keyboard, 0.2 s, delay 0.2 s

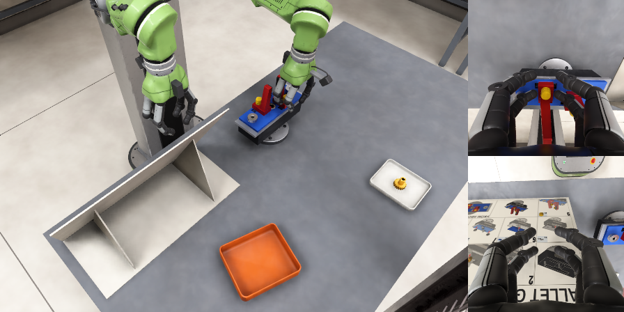R -135 612 564, 3 100 -3, 70 0 71, 29, tips 18 -23 146, 18 22 147, -18 22 147, -18 -22 147. L 161 696 721, -4 100 3, -70 0 -71, 29, tips 18 23 147, 18 -23 147, -18 -23 147, -18 22 147. Base. Camera 828, 0 80 60, 100 -1 0

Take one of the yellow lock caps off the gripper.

L> x16 thumb 0 -4 0 index 0 4 0 middle 0 4 0 ring 0 -4 0
